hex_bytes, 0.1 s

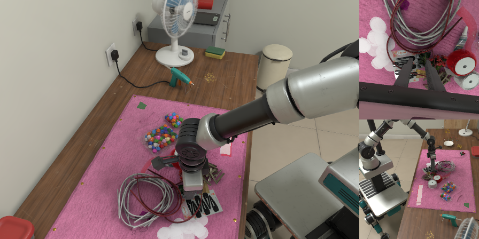R 26 702 423, -1 99 14, -7 -14 99, 35. Camera 743, 0 69 72, 100 0 0

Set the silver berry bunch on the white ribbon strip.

80680580F7FF7FB81DBAD
